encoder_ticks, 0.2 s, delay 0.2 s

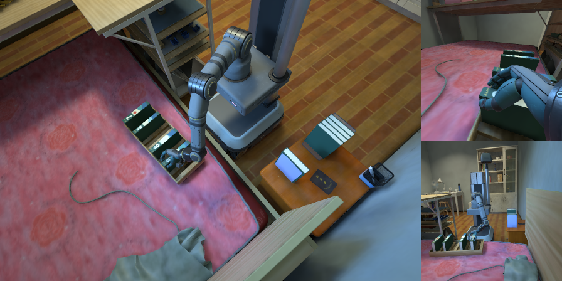R joints -18 79 10 76 82 -61 24, 592 68 142, 71 -5 -71, 0 -100 8, 35, tips 13 16 105, 18 63 105, 3 63 106. Torso joints 249. Base. Camera 555 509 1135, -20 -35 -92, -77 64 -8
1846,2942,2157,2909,2982,1352,2319,35,13,16,105,18,63,105,3,63,106,249,0,0,2048

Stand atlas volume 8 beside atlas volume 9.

1844,2977,2155,2874,2979,1355,2319,35,13,16,105,18,63,105,4,63,106,249,0,0,2048
